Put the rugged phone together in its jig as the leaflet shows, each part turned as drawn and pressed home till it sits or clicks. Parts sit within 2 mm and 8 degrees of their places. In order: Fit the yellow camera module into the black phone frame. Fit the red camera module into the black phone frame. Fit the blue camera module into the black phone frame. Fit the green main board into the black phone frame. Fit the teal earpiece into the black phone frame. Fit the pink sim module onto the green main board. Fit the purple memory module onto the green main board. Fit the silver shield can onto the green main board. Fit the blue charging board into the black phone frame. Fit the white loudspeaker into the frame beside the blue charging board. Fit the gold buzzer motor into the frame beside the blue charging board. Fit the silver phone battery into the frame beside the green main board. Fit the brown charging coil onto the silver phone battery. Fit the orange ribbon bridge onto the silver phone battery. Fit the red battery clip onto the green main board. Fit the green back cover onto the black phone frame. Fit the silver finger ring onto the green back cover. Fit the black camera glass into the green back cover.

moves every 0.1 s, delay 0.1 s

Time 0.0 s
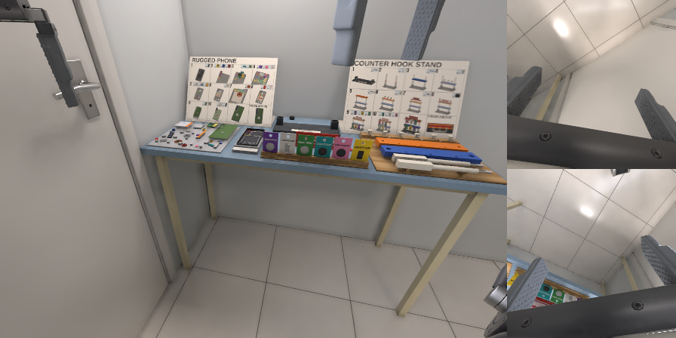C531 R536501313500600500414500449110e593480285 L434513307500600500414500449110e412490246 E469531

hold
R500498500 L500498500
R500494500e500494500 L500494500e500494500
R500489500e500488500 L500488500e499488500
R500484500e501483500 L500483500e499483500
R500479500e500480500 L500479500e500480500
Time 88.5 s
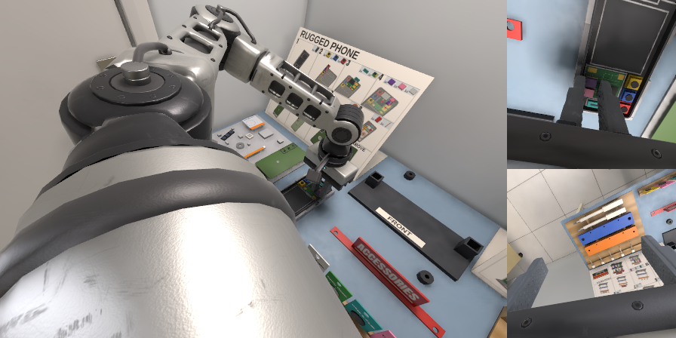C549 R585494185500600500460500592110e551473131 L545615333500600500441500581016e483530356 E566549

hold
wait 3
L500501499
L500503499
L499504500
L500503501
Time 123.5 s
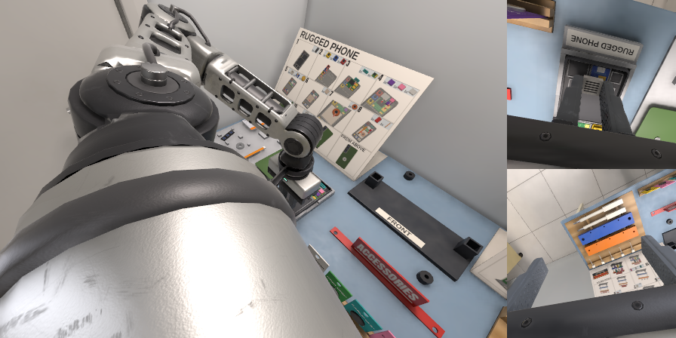C549 R585495185500600500460500592110e551473131 L523613321500600500441500581021e465530354 E566549

Le506499501
hold
hold
L500502500
L500504500
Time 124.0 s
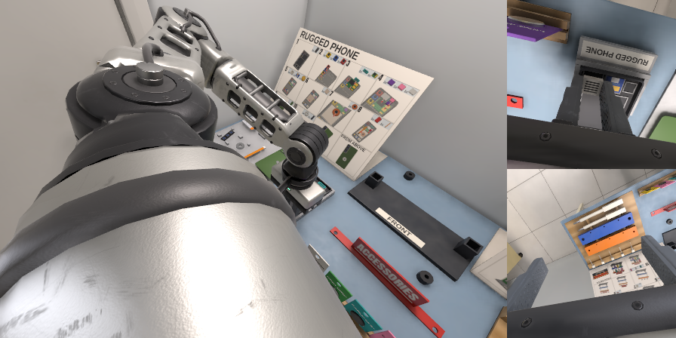C549 R585494185500600500460500592110e551473131 L524614318500600500441500581021e469531355 E566549

hold
L500502500
hold
L499501500
hold
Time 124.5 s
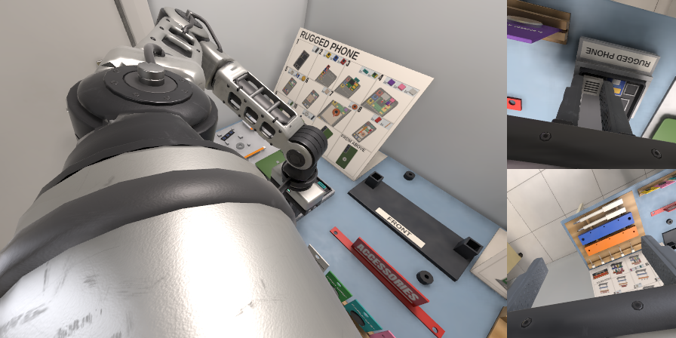C549 R585494185500600500460500592110e551473131 L524615318500600500441500581021e469531355 E566549

L500500500
hold
hold
L500500500500500500504
hold
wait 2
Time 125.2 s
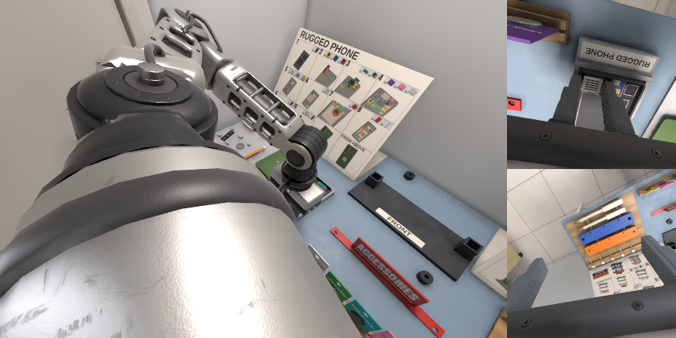C549 R585494185500600500460500592110e551473131 L524616318500600500441500581025e469531355 E566549

hold
hold
L500499500
L500498500
L500498500
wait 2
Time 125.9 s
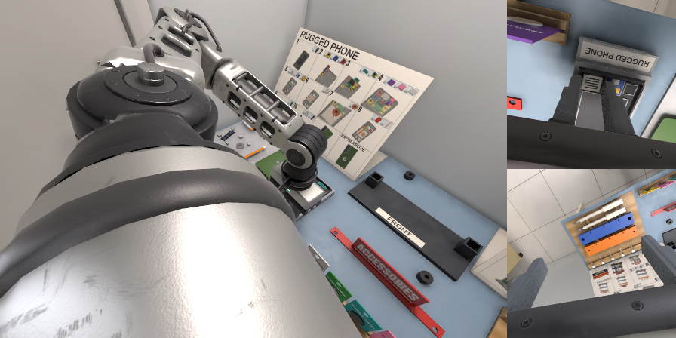C549 R585494185500600500460500592110e551473131 L524615318500600500441500581025e469531355 E566549

L500500502500500500485
hold
L501500501
hold
L500502500
L500503500
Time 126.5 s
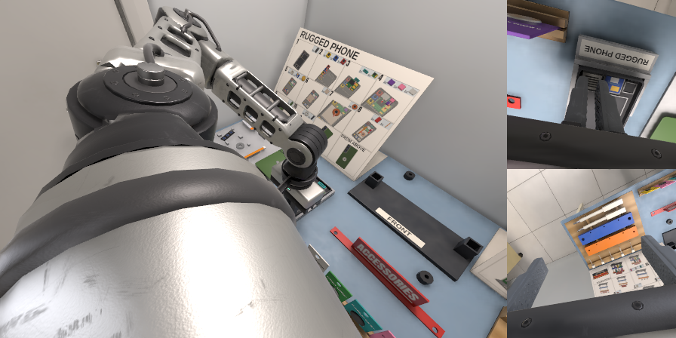C549 R585494185500600500460500592110e551473131 L524615318500600500441500581010e469531355 E566549

L500504500
L500503500
L500503500
L500502500
hold
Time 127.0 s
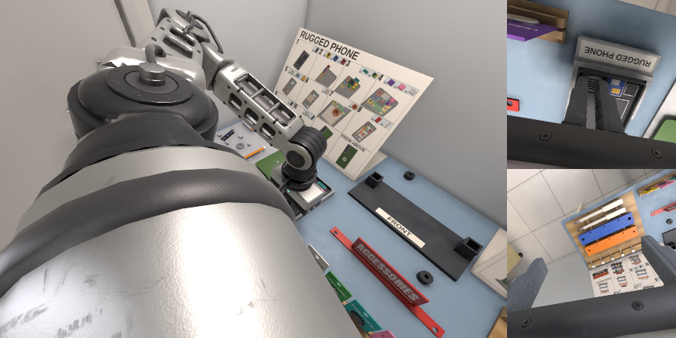C549 R585494185500600500460500592110e551473131 L524616318500600500441500581010e469532355 E566549

hold
L499500500
L499497500
L500492500
L501490500
L500494500
hold
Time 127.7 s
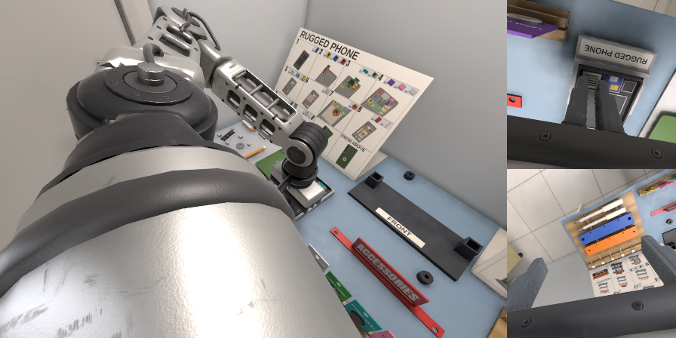C549 R585494185500600500460500592110e551473131 L524614318500600500441500581010e468531354 E566549

hold
L496496508500500500510
L490492518
L483492530
L478494539
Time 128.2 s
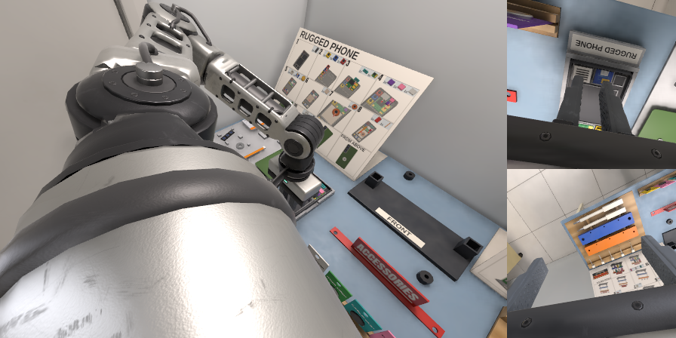C549 R585494185500600500460500592110e551473131 L521612322500600500442500581020e463529353 E566549

L476497543
L475501544501500500500
L475507543
L476512541e482497491
L482513531
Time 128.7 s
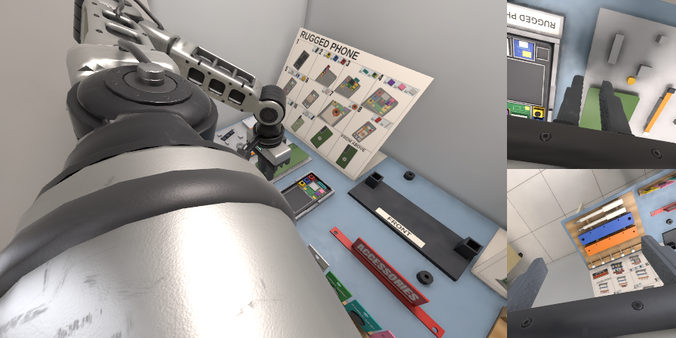C549 R585494185500600500460500592110e551473131 L509611345500600500441500581020e445523346 E566549

L489511520
L494507510
hold
hold
hold
hold
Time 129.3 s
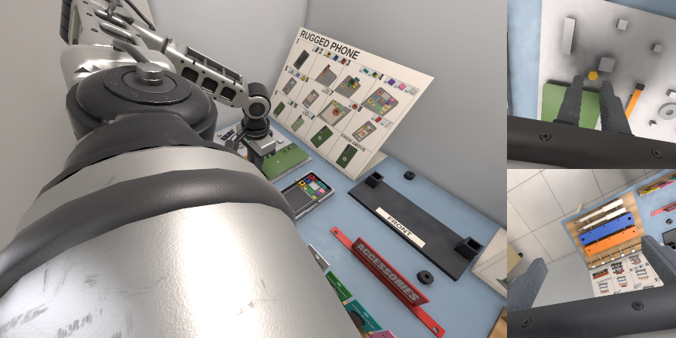C549 R585494185500600500460500592110e551473131 L503616355500600500441500581020e443522345 E566549

L500500499
hold
hold
hold
L500504500
L500508500
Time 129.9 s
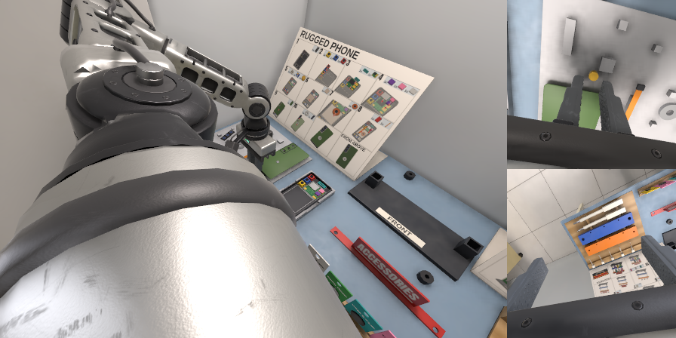C549 R585494185500600500460500592110e551473131 L503616355500600500441500581020e443522345 E566549

L500508500
L500506500
L499504500
L500503501
hold
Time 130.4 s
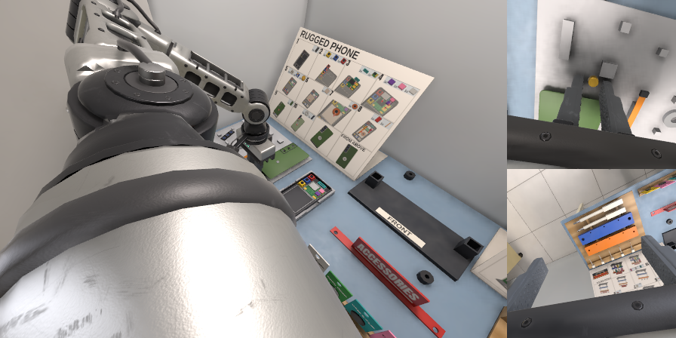C549 R585494185500600500460500592110e551473131 L503619355500600500441500581020e444523346 E566549

L500500500
hold
hold
L500500500500500500489
hold
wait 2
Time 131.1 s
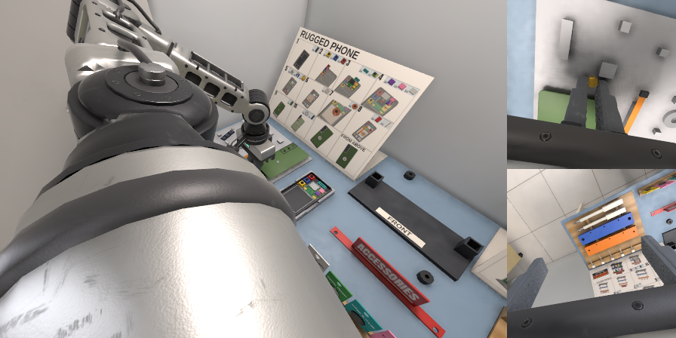C549 R585494185500600500460500592110e551473131 L503619355500600500441500581011e444523346 E566549

hold
hold
L500493500
L501486499
L504484493
L508486485
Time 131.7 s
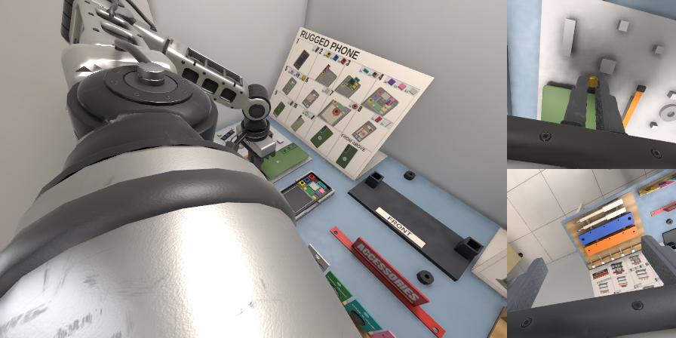C549 R585494185500600500460500592110e551473131 L503615355500600500441500581011e443522345 E566549

L515487473
L522488463
L524496458
L523504458
L518509467
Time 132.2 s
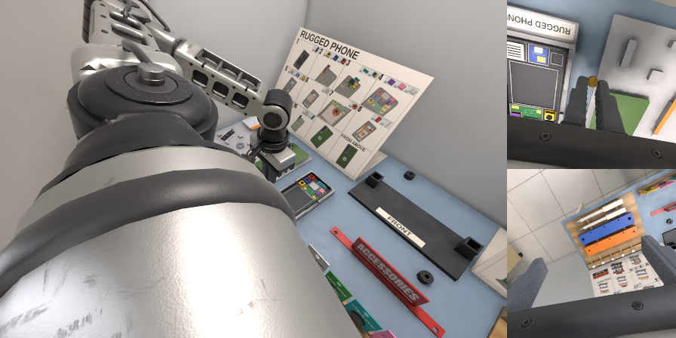C549 R585494185500600500460500592110e551473131 L513611337500600501442499581011e448524348 E566549

L512510479
L506507490
L502502497
hold
hold
hold
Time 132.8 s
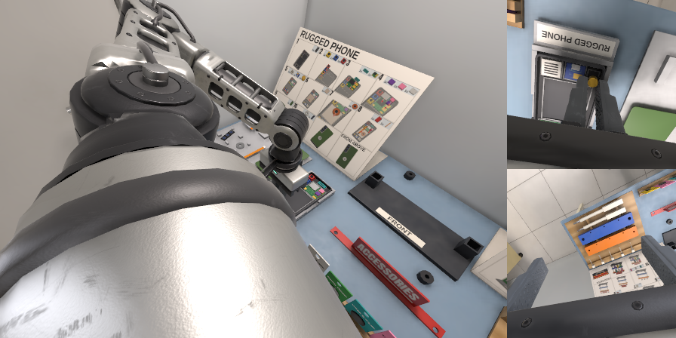C549 R585494185500600500460500592110e551473131 L518614329500600500441500581011e457527352 E566549

hold
hold
L500500501
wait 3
L500502500
L499504500
L499503499
L500502499
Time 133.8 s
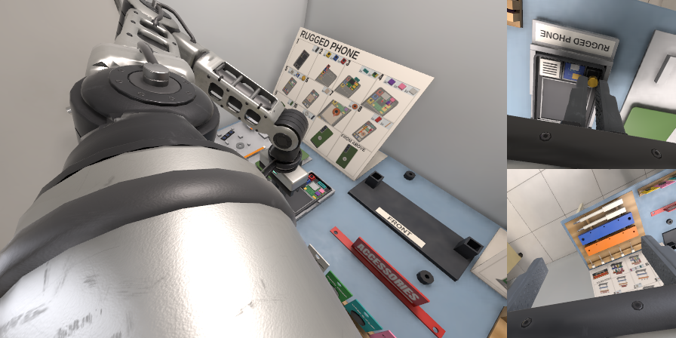C549 R585494185500600500460500592110e551473131 L518615329500600500441500581011e458528352 E566549

hold
hold
hold
L500501500500500500505
hold
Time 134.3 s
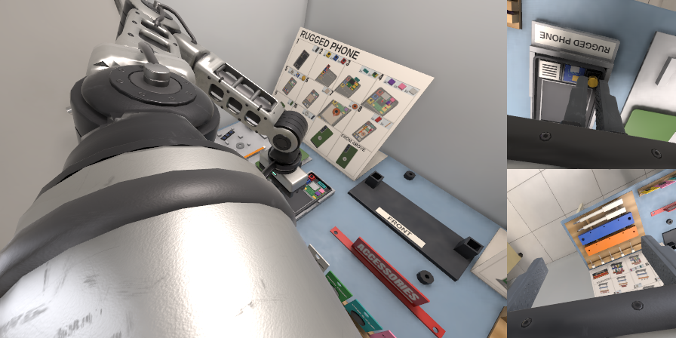C549 R585494185500600500460500592110e551473131 L518615329500600500441500581012e458528352 E566549

L500500500
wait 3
L500499500
L500498500
L500498500
hold
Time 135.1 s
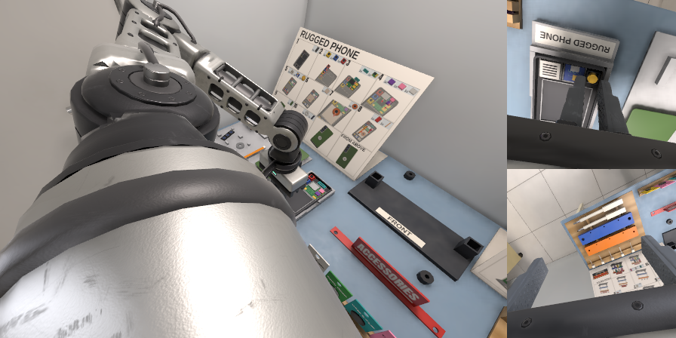C549 R585494185500600500460500592110e551473131 L518615329500600500441500581016e458528352 E566549

hold
L499499498500500500484
L497499495
hold
L499501499
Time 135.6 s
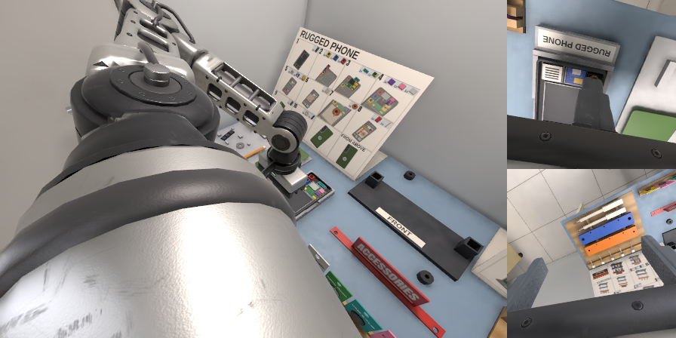C549 R585494185500600500460500592110e551473131 L517614327500600500442500581000e457527352 E566549

L500503500
L500504500
L500504500
L500504500
L500503500
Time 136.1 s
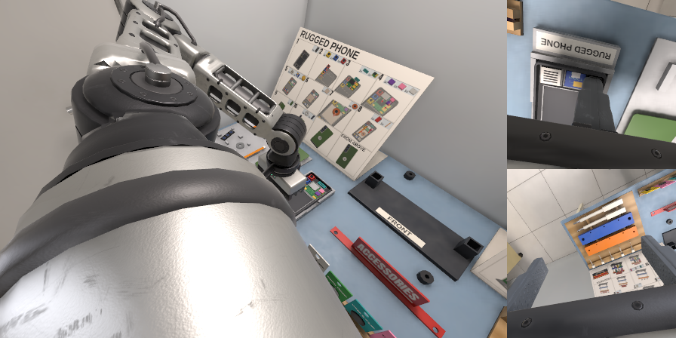C549 R585494185500600500460500592110e551473131 L517616327500600500441500581000e458528352 E566549

L500502500
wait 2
L500500500
L500497500
L500492500
L500490500
L500494500
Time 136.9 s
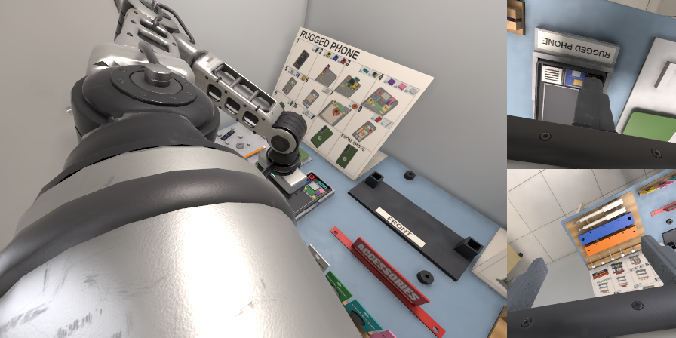C549 R585494185500600500460500592110e551473131 L517614327500600500441500581000e457528352 E566549

L500498500
hold
hold
L498497509500500500540
L496495520500500500540
L494493533499500500540
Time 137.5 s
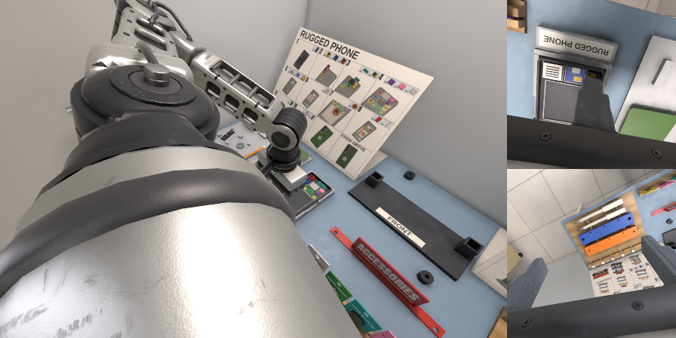C549 R585494185500600500460500592110e551473131 L516612329500600500442500581000e455527351 E566549

L493492543500500500540
L492494548500500500532
Re500499500 L491496548500501500500e488499494
L491497548
L491498548
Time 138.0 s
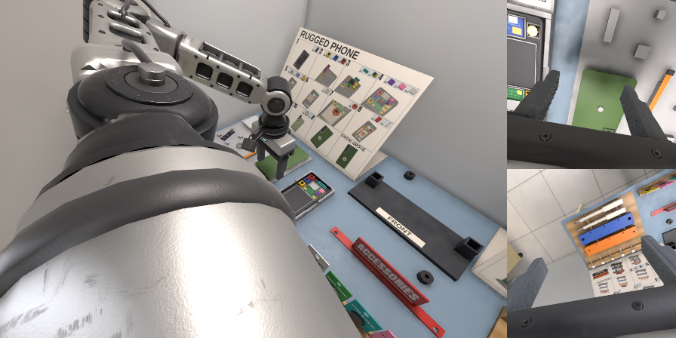C549 R585494185500600500460500592110e551473131 L512609352500600500442500581072e447524348 E566549

L490500549
L491501549
L492502548
L492503548501501500500
L491504548
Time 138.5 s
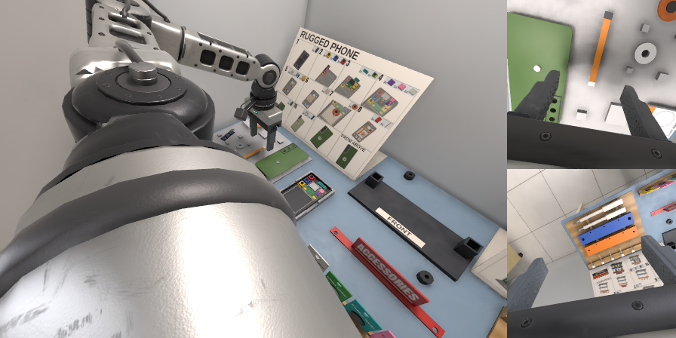C549 R585494185500600500460500592110e551473131 L508609378500600499442501582072e449524349 E566549

L491505548
L491508548
L492510546
L494510536
L496508524
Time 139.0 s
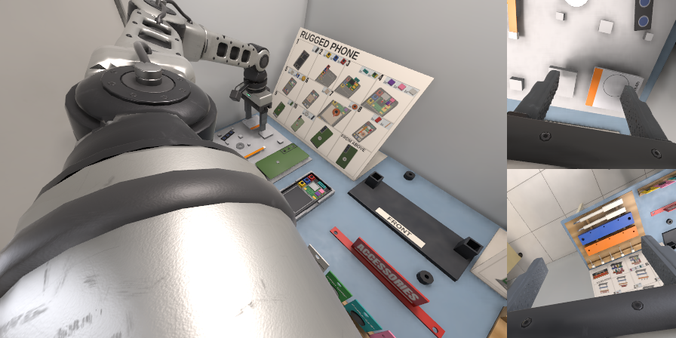C549 R585494185500600500460500592110e551473131 L503613405500600499443501582072e462528353 E566549

L497504512
L499501504
hold
hold
L500500500500501500500
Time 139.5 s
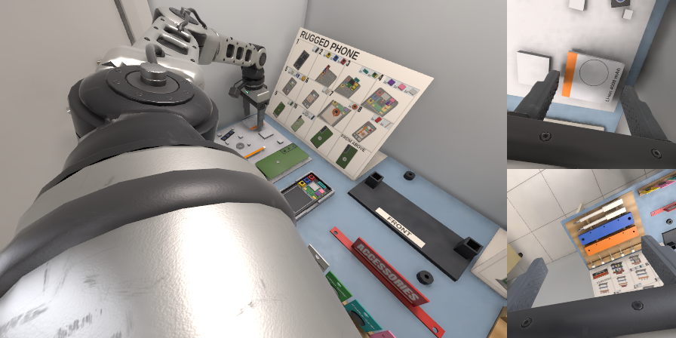C549 R585494185500600500460500592110e551473131 L502615411500600500443500582072e468531354 E566549

L500500500
L500502500
L500504499
L500505499
L500505500
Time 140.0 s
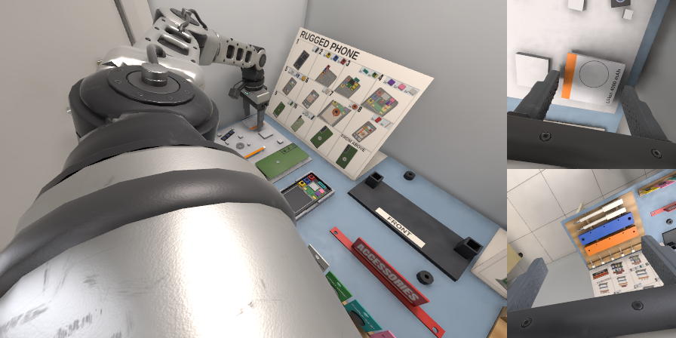C549 R585494185500600500460500592110e551473131 L502616411500600500444500583072e468531354 E566549

L500504500
L500503500
L500502500
hold
hold
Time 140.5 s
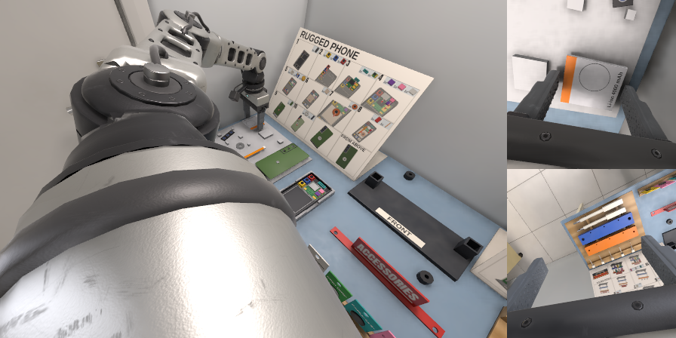C549 R585494185500600500460500592110e551473131 L502618411500600500444500583072e469532355 E566549

L500500500500500500488
hold
hold
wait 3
L500493500
L500487499500499500500
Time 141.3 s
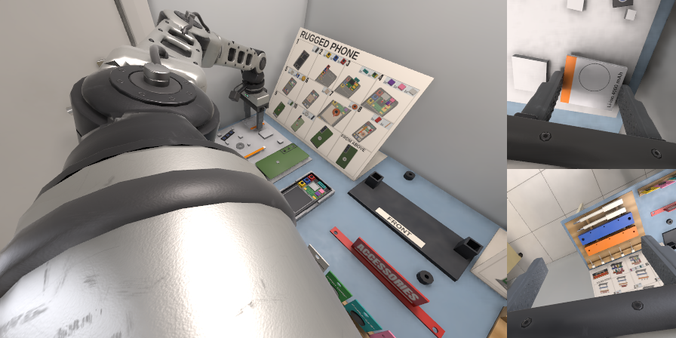C549 R585494185500600500460500592110e551473131 L502618411500600500444500583063e469532355 E566549

L503487491500495500500
L507491482500489500500
L511492469500482500500
L514491459500477500500
L516492454499474500500
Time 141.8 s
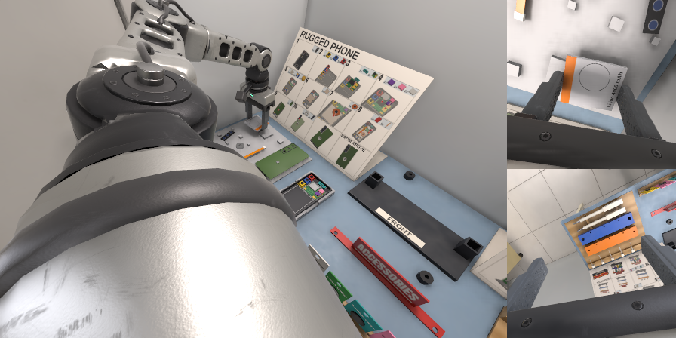C549 R585494185500600500460500592110e551473131 L505612401500600501428500569063e461528353 E566549

L516494453499473499500
L516496453499474500500
L516497452499474500500
L517499452499473500500
L516500453499473500500
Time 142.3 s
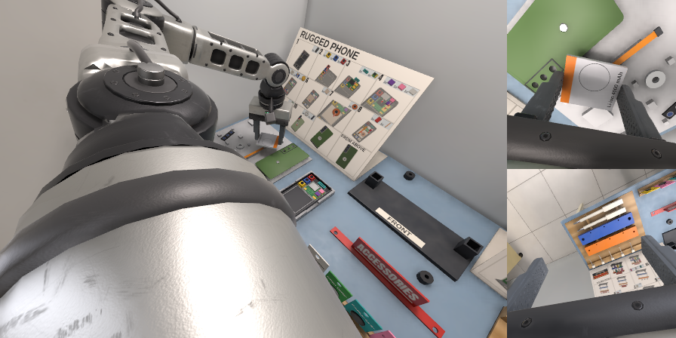C549 R585494185500600500460500592110e551473131 L514609375500600500403500526063e453525350 E566549

L516501453499474500500
L516502453500474500500
L517504452500473500500
L517505453499473499500
L516507454499473499500e522505507
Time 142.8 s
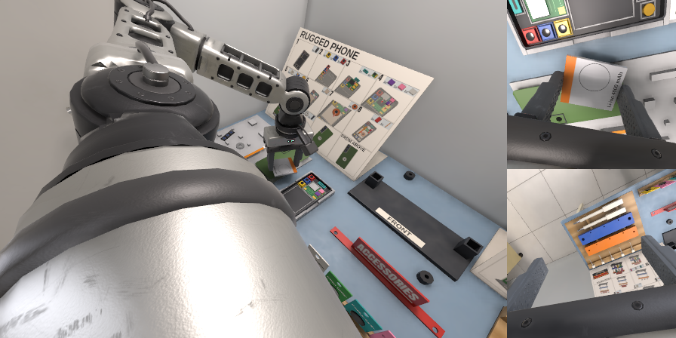C549 R585494185500600500460500592110e551473131 L523610348500600500403500476063e456526352 E566549

L515509455499474500500e527506508
L512508465500480500500e524506506
L508506477500486500500
L504503488499492500500
hold
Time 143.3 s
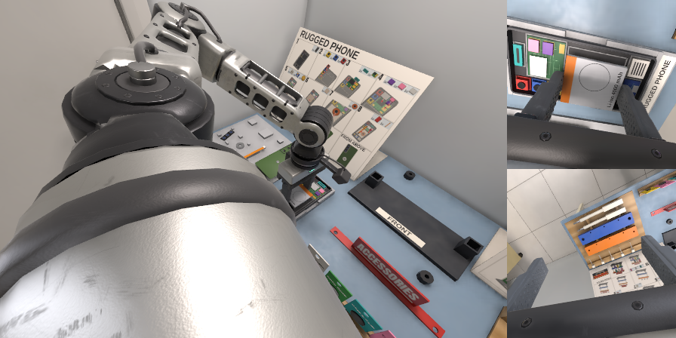C549 R585494185500600500460500592110e551473131 L530614330500600500418500442063e468529355 E566549

L500500500
hold
L500501500
L500504501501500500500
L500507501
L500506500
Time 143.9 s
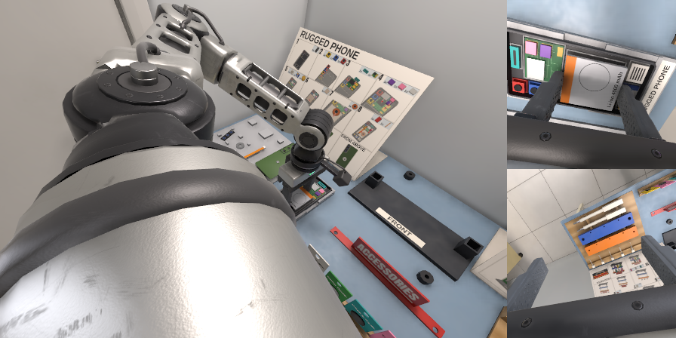C549 R585494185500600500460500592110e551473131 L530615330500600500419500441063e469530355 E566549

L500503500
hold
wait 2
L500501500500500500514
L500501500500500500504
hold
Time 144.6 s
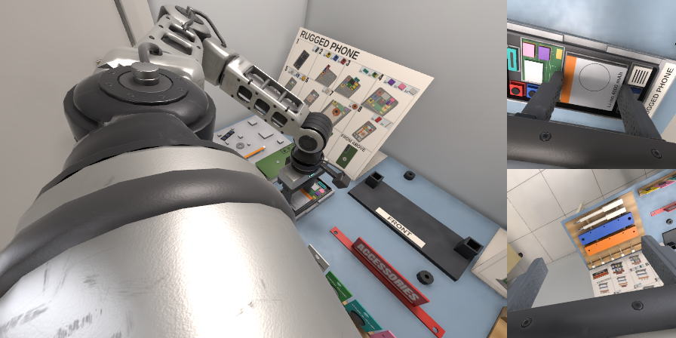C549 R585494185500600500460500592110e551473131 L530617330500600500419500441065e470530355 E566549

hold
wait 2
L500498500
L500495500
L500495500
L500497500
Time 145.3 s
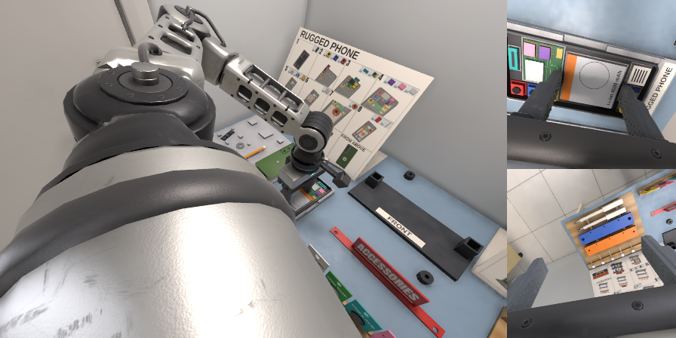C549 R585494185500600500460500592110e551473131 L530616330500600500419500441067e470530355 E566549

hold
hold
hold
L500500499500500500485
L501501499
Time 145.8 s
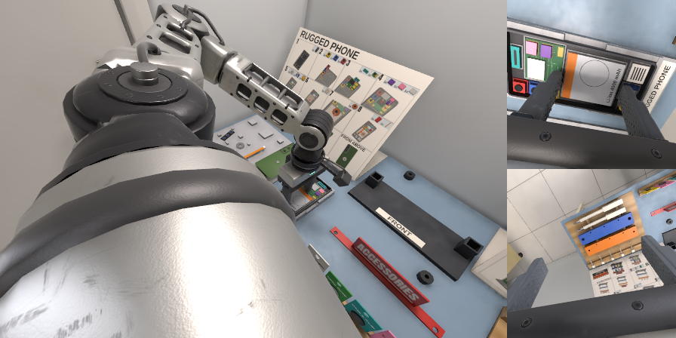C549 R585494185500600500460500592110e551473131 L530615330500600500419500441066e469530355 E566549

L501502499
L500503500
L500503500
L500503500
L500503500
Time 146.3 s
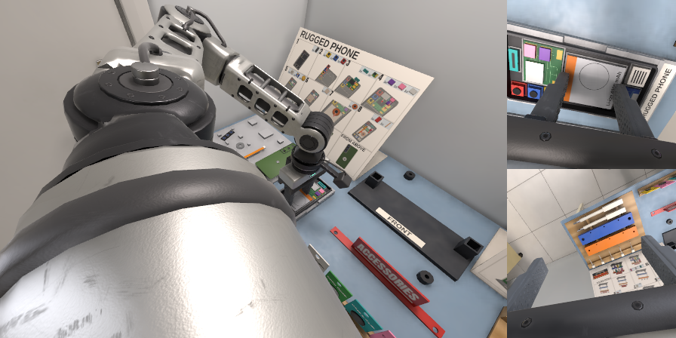C549 R585494185500600500460500592110e551473131 L530616329500600500419500441052e470530355 E566549

L500503501
hold
hold
L500500501
L499497501
L500492500
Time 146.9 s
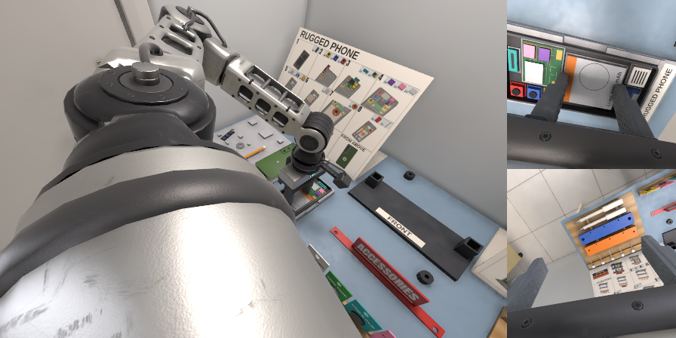C549 R585494185500600500460500592110e551473131 L530616329500600500419500441052e470530355 E566549

L500489500
L500493500
hold
hold
L494497505500500500486
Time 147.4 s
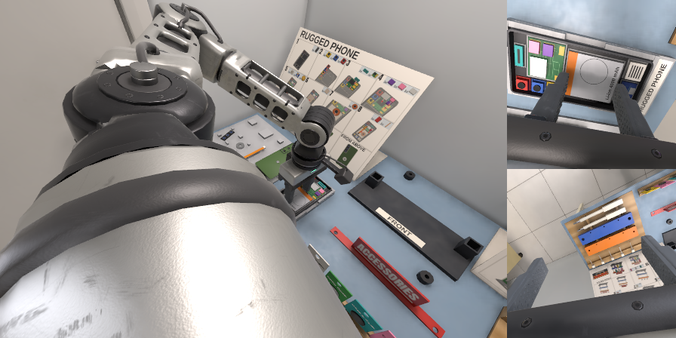C549 R585494185500600500460500592110e551473131 L530613329500600500419500441052e469530355 E566549

L486494512
L477492521
L470492528
L466494531
L465496531
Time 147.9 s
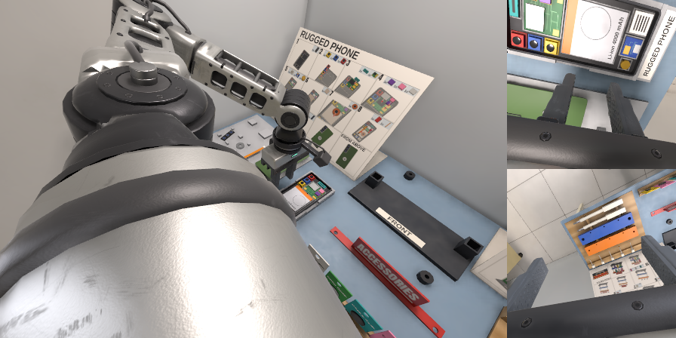C549 R585494185500600500460500592110e551473131 L519610340500600500419500441038e456526351 E566549

L465498531
L465500531
L465502531e475495484
L466503531e479497485
L466505531e485496488
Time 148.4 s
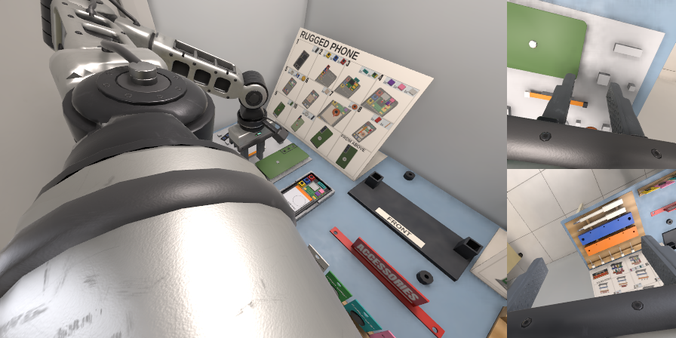C549 R585495185500600500460500592110e551473131 L499610357500600500419500441038e438522342 E566549

L466507531e488497490
L466510530
L468512528
L475512522
L484510515
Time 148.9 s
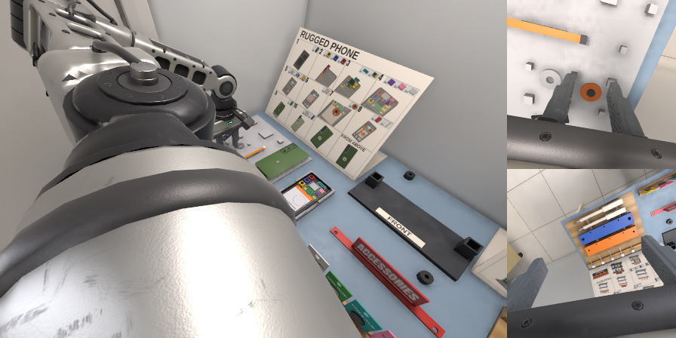C549 R585494185500600500460500592110e551473131 L481614373500600500419500441038e432520337 E566549

L492506507
hold
hold
hold
hold
L500504501
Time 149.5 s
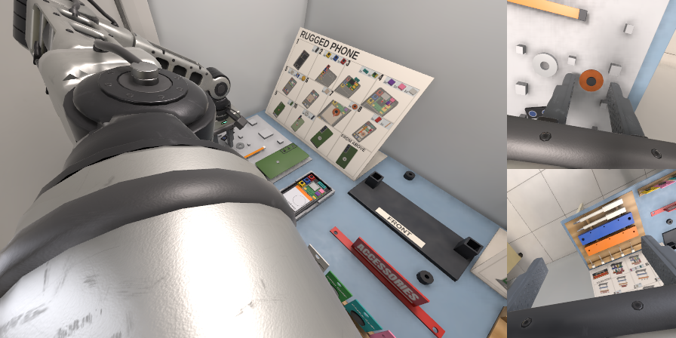C549 R585494185500600500460500592110e551473131 L478617376500600500419500441038e433520338 E566549

L499508501
L500509500
L501506500
L500504500
L500503500
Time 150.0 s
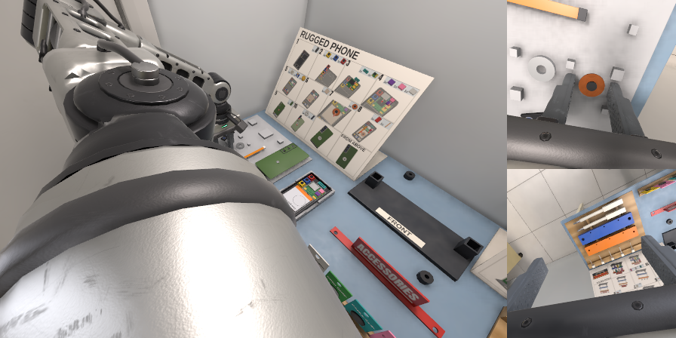C549 R585494185500600500460500592110e551473131 L478620376500600500419500441038e434521339 E566549

hold
hold
L500501500500500500489
hold
hold
hold
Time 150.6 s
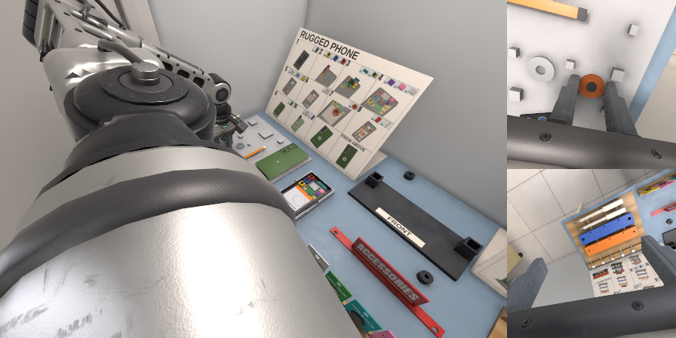C549 R585494185500600500460500592110e551473131 L478620376500600500419500441029e435521339 E566549

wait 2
L500495500
L501488499
L506487494500502500500
L513489488500504500500
L523489480500507500500e500502500
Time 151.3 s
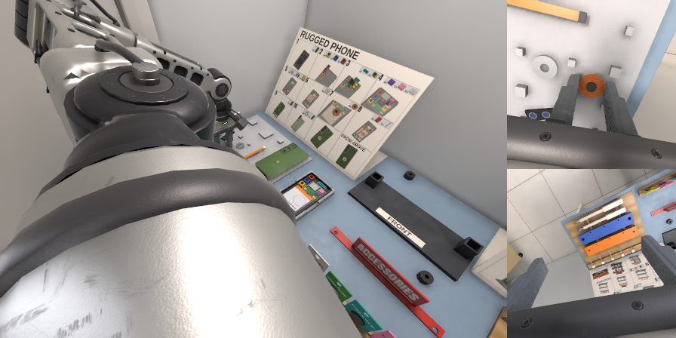C549 R585494185500600500460500592110e551473131 L479616375500600500418500442029e433520338 E566549

L531489472500509500500e502503502
L535491468500509500500e507503506
L536493468500510500500
L536495468499510500500
L535497468499510500500
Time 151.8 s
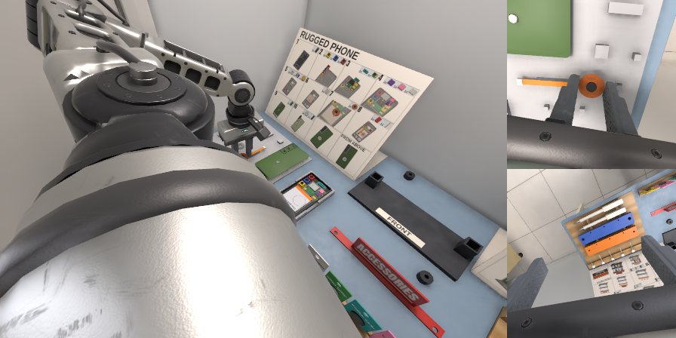C549 R585494185500600500460500592110e551473131 L495611360500600500410500456029e436521340 E566549

L535499467500510500500
L536500467500509499500
L535502467499509500500
L535504467499510500500
L535506468500510500500
